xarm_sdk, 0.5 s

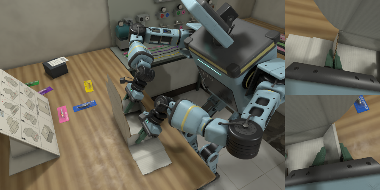R 584 -108 863, 55 -2 -83, -5 -100 -1, 45. L 606 96 843, 60 -3 -80, -6 -100 0, 3. Base. Camera 826 596 1550, -34 -69 -63, -90 44 -1
right.set_servo_cartesian([583.7, -107.9, 862.7, -179.5, -33.4, -3.4])
right.set_gripper_position(347)
left.set_servo_cartesian([606.0, 95.7, 843.3, -179.8, -36.8, -3.6])
left.set_gripper_position(20)
base.move(0.0, 0.0, 0.0)

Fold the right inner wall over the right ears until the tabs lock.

right.set_servo_cartesian([583.9, -119.7, 853.3, -179.5, -37.3, -3.3])
right.set_gripper_position(80)
left.set_servo_cartesian([605.9, 96.0, 833.5, -179.7, -36.4, -4.0])
left.set_gripper_position(0)
base.move(0.0, 0.1, 0.0)
